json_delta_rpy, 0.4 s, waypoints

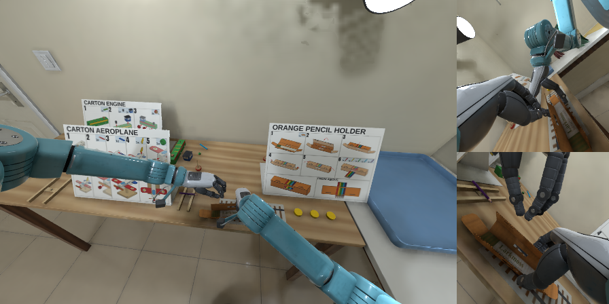R 451 -27 32, 4 0 -100, 100 8 4, 47, tips 15 11 124, 21 73 126, 4 74 125. L 462 53 102, 5 -50 -87, -8 86 -50, 2, tips 15 -39 124, 21 -55 125, 4 -56 125. Base. Head 3 41. Camera 160 4 570, 75 4 -66, 5 -100 0

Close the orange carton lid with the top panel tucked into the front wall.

{"right": {"position": {"x": 0.1, "y": -0.9, "z": 0.2}, "grip": 0.34, "thumb": {"thumb_x": 1.1, "thumb_y": 11.1, "thumb_z": -1.0}, "index": {"index_x": -1.0, "index_y": -6.0, "index_z": -1.0}, "middle": {"middle_x": 0.0, "middle_y": -3.0, "middle_z": 0.0}}, "left": {"position": {"x": -2.5, "y": -19.5, "z": -14.7}, "rotation": {"roll": 0.0, "pitch": -0.5, "yaw": -0.5}, "grip": 0.03, "thumb": {"thumb_x": -0.3, "thumb_y": 0.5, "thumb_z": 0.7}, "index": {"index_x": -0.1, "index_y": -0.4, "index_z": 0.1}, "middle": {"middle_x": 0.0, "middle_y": 0.3, "middle_z": 0.3}}}
